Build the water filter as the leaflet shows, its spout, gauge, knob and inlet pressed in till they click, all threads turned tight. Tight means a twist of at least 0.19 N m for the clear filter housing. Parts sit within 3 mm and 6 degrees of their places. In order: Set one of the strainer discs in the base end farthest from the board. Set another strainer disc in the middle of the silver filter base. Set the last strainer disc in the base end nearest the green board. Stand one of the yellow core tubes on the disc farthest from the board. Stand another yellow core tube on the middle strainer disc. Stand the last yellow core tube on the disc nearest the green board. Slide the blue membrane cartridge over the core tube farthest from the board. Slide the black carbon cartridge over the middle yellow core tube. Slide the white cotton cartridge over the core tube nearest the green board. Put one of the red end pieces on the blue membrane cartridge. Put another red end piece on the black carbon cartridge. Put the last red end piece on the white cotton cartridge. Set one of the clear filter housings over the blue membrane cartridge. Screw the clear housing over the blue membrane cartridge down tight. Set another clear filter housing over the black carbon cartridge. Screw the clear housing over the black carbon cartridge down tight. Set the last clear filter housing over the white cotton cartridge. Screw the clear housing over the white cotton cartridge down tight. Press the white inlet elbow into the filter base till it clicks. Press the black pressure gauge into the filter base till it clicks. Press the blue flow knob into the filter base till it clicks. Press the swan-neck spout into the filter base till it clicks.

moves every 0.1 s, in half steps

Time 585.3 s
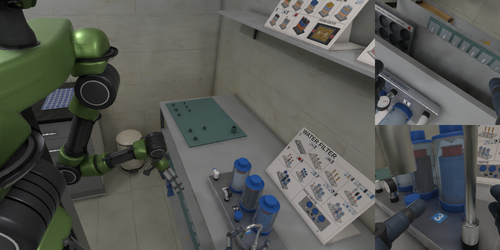C534 R558692368552504585585502448078t500477646i512573647m488573647e462662308 L487691427541590484448537577126t500575645i512426647m488426647e391657412

R454480420
R448480410
R444478408
R450476422
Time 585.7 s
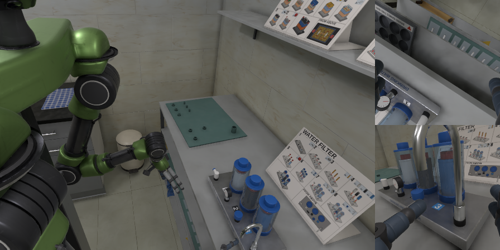C534 R550689354552504585585502448078t500477646i512573647m488572647e453665305 L487691427541590484448537577126t500575645i512426647m488426647e391657412

R460472438
R468464454
R476456462
R478446468
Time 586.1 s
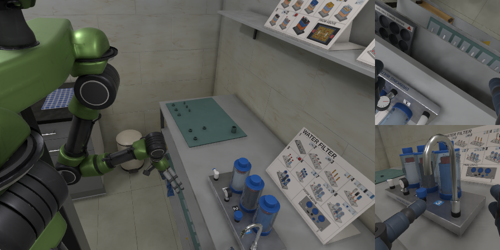C534 R545684345552504585585503447078t500477646i512573647m488572647e448666304 L487691427541590484448537577126t500575645i512426647m488426647e391657412

R480436470
R480430474
R482430476
R486438482
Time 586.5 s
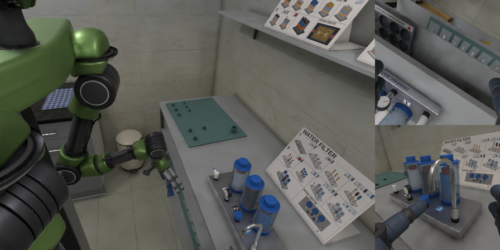C534 R542675341552504585585502448078t500477646i512573647m488572647e444666304 L487691427541590484448537577126t500575645i512426647m488426647e391657412

R490450486
R494468492
R496482496
hold
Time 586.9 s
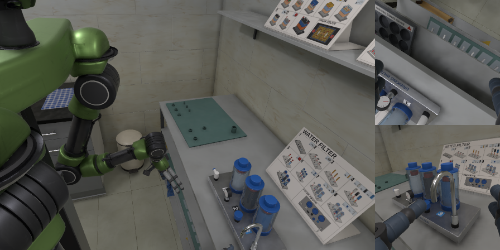C534 R541668339552504585585502448078t500477646i512573647m488572647e444666304 L487691427541590484448537577126t500575645i512426647m488426647e391657412

hold
hold
hold
hold
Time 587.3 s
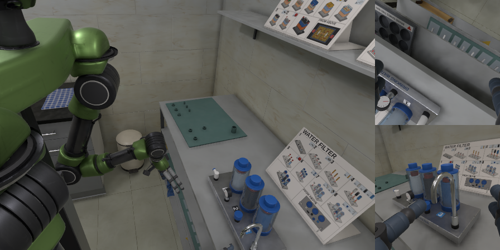C534 R541668339552503585585502448078t500477646i512573647m488572647e444666304 L487691427541590484448537577126t500575645i512426647m488426647e391657412

hold
hold
hold
hold
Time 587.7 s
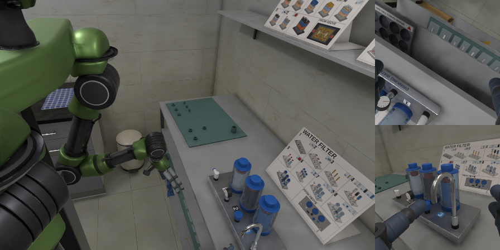C534 R541668339552503585585502448078t500477646i512573647m488572647e444666304 L487691427541590484448537577126t500575645i512426647m488426647e391657412

done
